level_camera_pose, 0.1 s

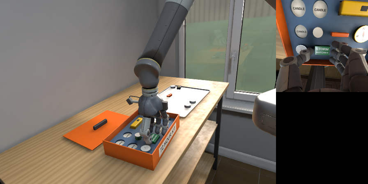R 23 416 609, 0 100 0, 49 0 87, 58, tips 0 -41 176, 30 39 178, 0 41 178, -30 38 178. Base. Camera 484, -3 35 94, 100 9 0
R506604402500600500549500587058t500500500i500500500m500500500r500500500 B500500500

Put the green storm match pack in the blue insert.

R506602402500600500549500587060t500498500i500501500m500499500r500502500
